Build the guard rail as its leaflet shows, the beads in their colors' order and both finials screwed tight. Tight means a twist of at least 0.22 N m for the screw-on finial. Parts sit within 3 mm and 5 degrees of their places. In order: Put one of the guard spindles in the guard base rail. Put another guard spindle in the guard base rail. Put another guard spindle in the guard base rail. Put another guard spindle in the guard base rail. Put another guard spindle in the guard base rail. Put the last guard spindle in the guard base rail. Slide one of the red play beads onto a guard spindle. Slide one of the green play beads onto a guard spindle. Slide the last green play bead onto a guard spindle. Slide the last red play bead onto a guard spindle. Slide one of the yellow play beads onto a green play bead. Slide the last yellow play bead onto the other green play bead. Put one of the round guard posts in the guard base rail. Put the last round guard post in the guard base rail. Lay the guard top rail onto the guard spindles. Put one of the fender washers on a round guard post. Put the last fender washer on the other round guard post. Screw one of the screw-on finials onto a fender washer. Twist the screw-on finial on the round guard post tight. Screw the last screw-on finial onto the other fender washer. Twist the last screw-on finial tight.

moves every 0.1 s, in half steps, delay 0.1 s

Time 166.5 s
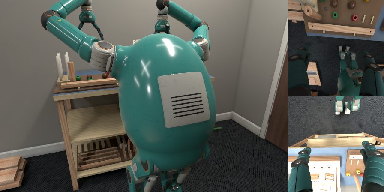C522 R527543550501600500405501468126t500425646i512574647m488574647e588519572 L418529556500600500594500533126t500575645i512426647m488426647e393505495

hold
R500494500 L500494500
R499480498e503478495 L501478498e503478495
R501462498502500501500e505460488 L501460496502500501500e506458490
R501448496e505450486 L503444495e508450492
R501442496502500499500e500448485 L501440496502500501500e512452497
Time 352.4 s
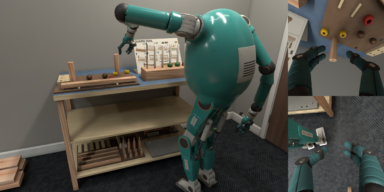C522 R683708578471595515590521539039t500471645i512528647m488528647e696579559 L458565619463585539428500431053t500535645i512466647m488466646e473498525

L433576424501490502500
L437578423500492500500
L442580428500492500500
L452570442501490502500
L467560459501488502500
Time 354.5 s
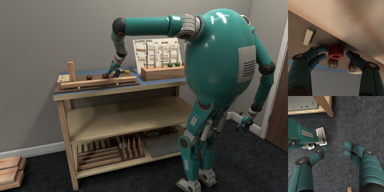C522 R683708578471595515590521539039t500471645i512528647m488528647e696579559 L438602598458584535437501423052t500535645i512466647m488466646e471513515

Lt500496500i500504500m500504500
Lt500495500i500505500m500505500
Li500505500m500505500
Lt500495500i500505500m500505500
Lt500495500i500505500m500505500
Lt500495500i500506500m500505500
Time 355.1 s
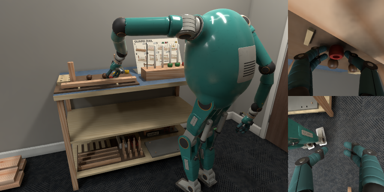C522 R683708578471595515590521539039t500471645i512528647m488528647e696579559 L439602598458584535437501423041t500529645i512470647m488472646e471513515

Lt500495500i500506500m500505500
Lt500495500i500506500m500505500
Lt500501500i500506500m500500501
Lt500501500i500506500m500499500
Li500502500
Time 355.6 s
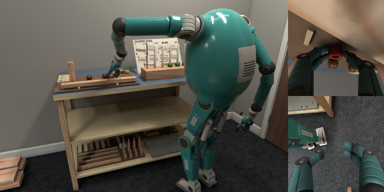C522 R683708578471595515590521539039t500471645i512528647m488528647e696579559 L439602598458584535437501423035t500527646i512476647m488474647e471513515

Lt500494499i500502499m500504499
Lt500490497i500504498m500507498
L498500501t500488497i500507498m500509498
L500490500t500491497
L500474500501502502500t500494499i500505499m500506499
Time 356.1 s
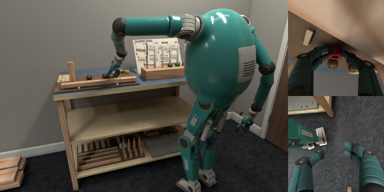C522 R683708578471595515590521539039t500471645i512528647m488528647e696579559 L438602597458584535437501422031t500524645i512476646m488475647e471512515

L504454501501508502500
L515438502500514500500
L537420507500518500500i500504499
L560408509500520500500
L579408510500520500500
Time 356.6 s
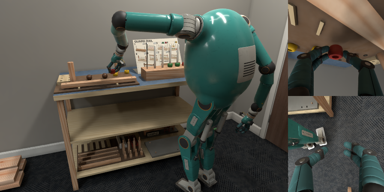C522 R683708578471595515590521539039t500471645i512528647m488528647e696579559 L446584599462583540427500431032t500524646i512476647m488475647e472502508

L590416512498518501500t500492498i500505499m500507498
L597424514498516499500t500491497i500506499m500508498
L601426515499514498500e506466500
L605430514500514500500e506466509
L605436514500512500500i500506498e505470519
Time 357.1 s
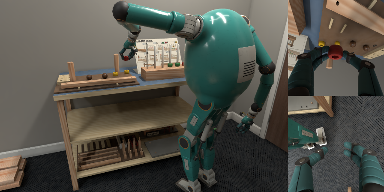C522 R683708578471595515590521539039t500471645i512528647m488528647e696579559 L473563602468584545418500443031t500524645i512476647m488475647e474493506

L607438516500510500500
L610444517499510498500
L610440517499510498500t500493498i500505499m500507498
L610442517500512500500t500492498m500508498
L608444519500512500500i500506499
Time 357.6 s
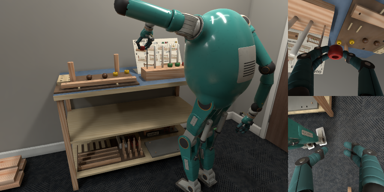C522 R683708578471595515590521539039t500471645i512528647m488528647e696579559 L503546606473583548413500451031t500524645i512476647m488475647e476486518

L609444523499512498500t500493498i500505499m500507498e520456577
L610444525499514498500i500504499m500506498e529450581
L606446528500516500500t500494498
L593454534500518500500
L577464540500520500500
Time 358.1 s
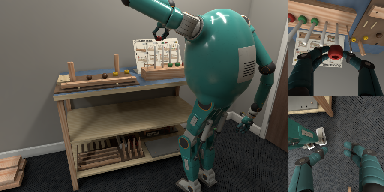C522 R683708578471595515590521539039t500471645i512528647m488528647e696579559 L533531614481584552406500466032t500524645i512476647m488475646e483474539

L543486547500520500500
L511506551500518500500
L491528552499516498500
L485542547500512500500
L491540529500508500500
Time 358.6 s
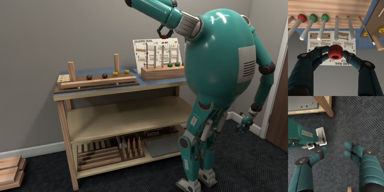C522 R683708578471595515590521539039t500471645i512528647m488528647e696579559 L535535626488584553402499478032t500524645i512476647m488475646e485478549

L496526509
L500512500
hold
L500502500
hold
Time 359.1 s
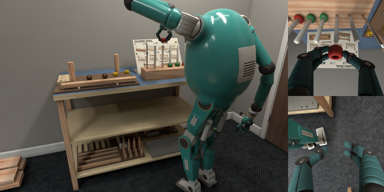C522 R683708578471595515590521539039t500471645i512528647m488528647e696579559 L535539628489584553402500480032t500524645i512476647m488475646e484481550

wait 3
L500506500
L500514500496500499500
L499522498493500498500e502504506
L500528500495500497500e499506504
L500530500498500499500
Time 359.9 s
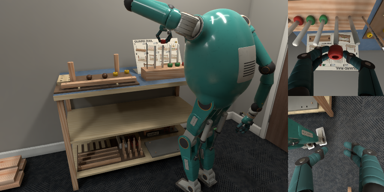C522 R683708578471595515590521539039t500471645i512528647m488528647e696579559 L535542627489586551402500480032t500524645i512476647m488475646e484482551

L500532500
L500534500
L500542500
L500556500
L499570498
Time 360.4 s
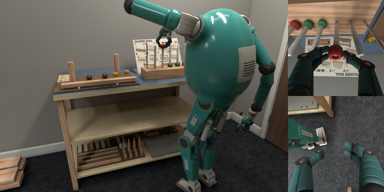C522 R683708578471595515590521539039t500471645i512528647m488528647e696579559 L535552628490586550402500480032t500524645i512476647m488475646e483489554

L499580498
L502586499
L500588500
L500584500
L499570498e501544510
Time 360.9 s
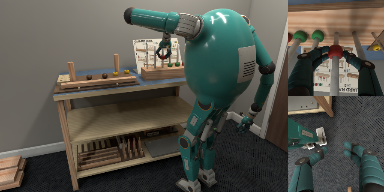C522 R683708578471595515590521539039t500471645i512528647m488528647e696579559 L535575627490586550402500480032t500524645i512476647m488475646e482504558

L501554498
L500534500
L500520500
L500508500
L500504500
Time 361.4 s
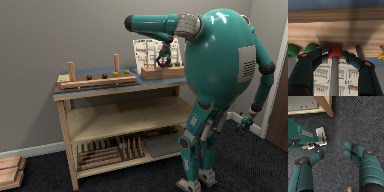C522 R683708578471595515590521539039t500471645i512528647m488528647e696579559 L535586627490586550402500480032t500524645i512476647m488475646e483510560

hold
hold
hold
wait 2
L500502500
Lt500495499i500503499m500504499
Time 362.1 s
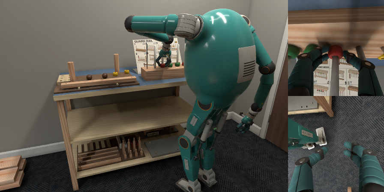C522 R683708578471595515590521539039t500471645i512528647m488528647e696579559 L535586627490586550402500480032t500524645i512476647m488475646e483510560

L500502500t500498500i500501500m500501500
Lt500501500i500499500m500499500
Lt500502500i500498500m500498500
Lt500503500i500496500m500497500
Lt500503500m500497500
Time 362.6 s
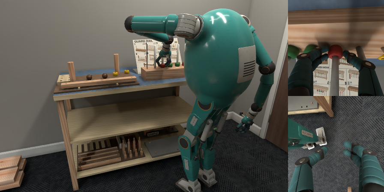C522 R683708578471595515590521539039t500471645i512528647m488528647e696579559 L535586627490586550402500480037t500527646i512474647m488473647e483510560

Lt500503500i500497500m500498500
hold
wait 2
L498498499
L500488492
L502472485t500504500i500496500m500496500
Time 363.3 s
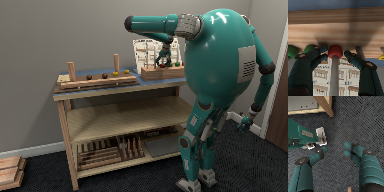C522 R683708578471595515590521539039t500471645i512528647m488528647e696579559 L535585627490586550402500480041t500530646i512471647m488471647e482510559

L507448471t500506500i500494500m500494500
L508428461m500495500
L509406456
L512392458e497416464
L511382462500502500500e504408458
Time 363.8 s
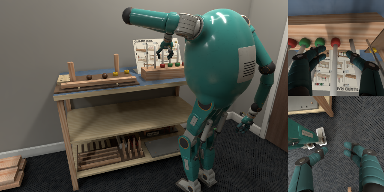C522 R683708578471595515590521539039t500471645i512528647m488528647e696579559 L537564617490586550402500480052t500535646i512466647m488466647e480494552

L510378468e506412453
L509378471e512420449
L508378473e513426447
L497384482500500500500e510440444
L481398497500502500500e505462447
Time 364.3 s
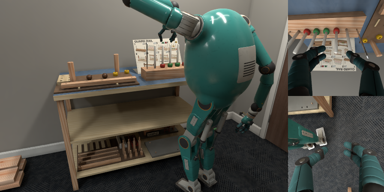C522 R683708578471595515590521539039t500471645i512528647m488528647e696579559 L539532609490585551402500481052t500535646i512466647m488466647e483474538

L455430518
L433468536
L417506553502502499500
L408534561
L405552564e482542503
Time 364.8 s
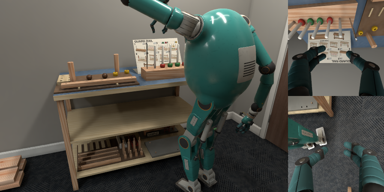C522 R683708578471595515590521539039t500471645i512528647m488528647e696579559 L521526619492585552401501483052t500535646i512466647m488466647e479478531

L409562565e485542512
L413568562e486544516
L414572557e488546518
L415574553502502501500e490546519
L416580551e491548521
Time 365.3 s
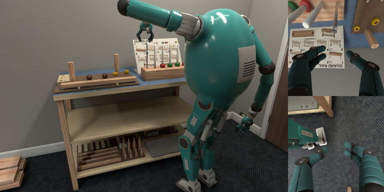C522 R683708578471595515590521539039t500471645i512528647m488528647e696579559 L494546637492585552401500484052t500535646i512466647m488466647e476490535

L416588544
L419588538502500501500
L424594526
L428602519
L433604513502500499500
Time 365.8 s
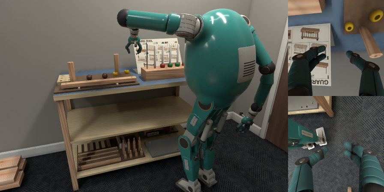C522 R683708578471595515590521539039t500471645i512528647m488528647e696579559 L473571645492585553401500484052t500535646i512466647m488466647e475505541

L438604510e502558516
L450592507502502501500e504550515
L464576505e505544513
L482552501e504530507
L496530499
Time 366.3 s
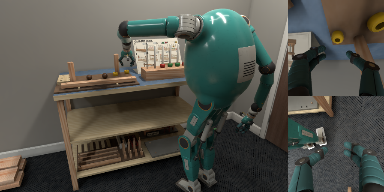C522 R683708578471595515590521539039t500471645i512528647m488528647e696579559 L463591646492584553401500485052t500535646i512466647m488466647e475518544

L500512500
L500506500
hold
hold
hold
L501512502502500499500
